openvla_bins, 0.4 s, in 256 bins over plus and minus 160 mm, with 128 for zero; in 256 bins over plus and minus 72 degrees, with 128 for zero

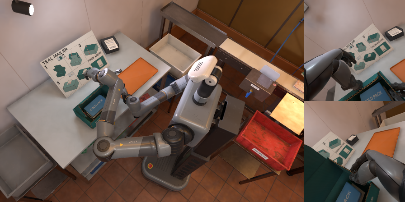R -265 -65 1339, -94 1 35, 24 -70 67, 3, tips 17 34 124, 24 53 125, 6 54 126, -13 47 121. L -327 -125 1188, -23 38 90, 73 68 -10, 59, tips 17 -10 123, 27 -85 124, 6 -85 124, -16 -85 121. Base. Camera 2156, 9 -49 -87

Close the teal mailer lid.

128 128 128 128 128 128 0 128 128 128 128 128 128 128 128 128 128 128 128 141 159 155 131 125 130 162 128 129 128 128 128 128 128 128 128 128 128 128 128 128 128
